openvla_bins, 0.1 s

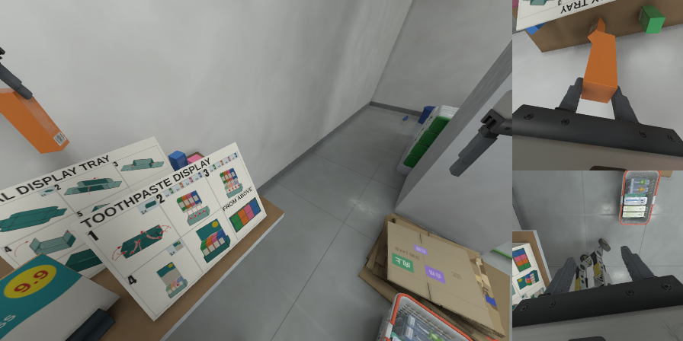R 387 9 278, 0 77 64, 86 32 -39, 75. L -557 -173 383, -15 45 88, -94 22 -27, 46. Base. Head 0 40. Camera 1354, 0 -76 -64

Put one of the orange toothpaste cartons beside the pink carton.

128 128 128 128 128 128 174 128 128 128 128 128 128 95 114 128 139 128 128
